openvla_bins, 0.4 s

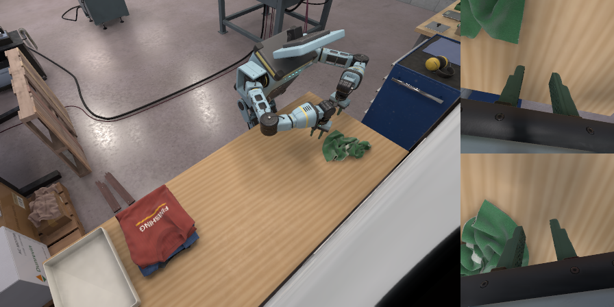R 505 -108 1384, 2 60 80, -87 -38 31, 36. L 677 -271 1505, 12 54 83, -64 -60 48, 36. Base. Camera 1207, -3 -60 -80

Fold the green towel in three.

163 158 132 127 99 89 84 143 157 133 123 123 134 84 128 128 128
